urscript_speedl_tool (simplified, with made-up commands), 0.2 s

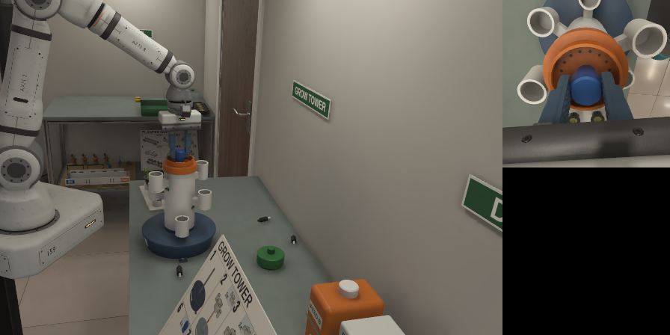R -179 420 1184, 0 100 -1, -92 0 -40, 31. Base. Camera 1509, 2 36 93, 100 -6 0

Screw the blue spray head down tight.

speedl(in_tool([-0.005, 0.001, 0.000, 0.00, 0.00, 1.93]), a=5)
rq_move(198)
set_base([0.000, 0.000, 0.00])
